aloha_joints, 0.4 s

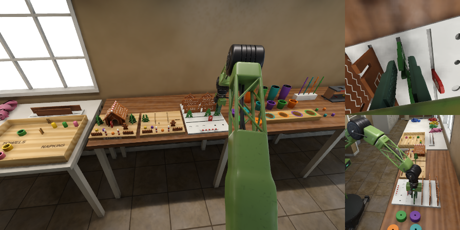R joints 16 56 76 0 49 74, 991 -275 38, 0 0 -100, -100 0 0, 22. Torso joints 615. Base. Camera 27 185 757, 80 -9 -60, -11 -99 0
[0.287, 0.974, 1.323, -0.004, 0.847, 1.286, 0.21, 0.615, 0.000, 0.000, 0.000]

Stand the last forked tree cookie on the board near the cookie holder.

[0.287, 0.990, 1.328, -0.004, 0.825, 1.286, 0.21, 0.615, 0.000, 0.000, 0.000]
